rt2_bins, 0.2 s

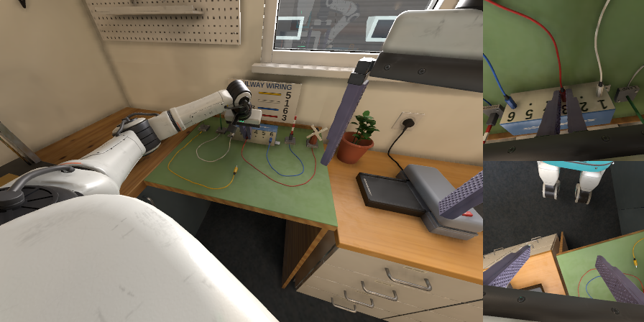R 372 9 279, 0 0 -100, 0 100 0, 128. L 624 438 50, 46 21 -86, -42 91 0, 11. Camera 134 55 439, 57 49 -66, 65 -76 0

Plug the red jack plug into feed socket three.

0 128 128 128 128 128 128 0 128 128 128 128 128 128 201
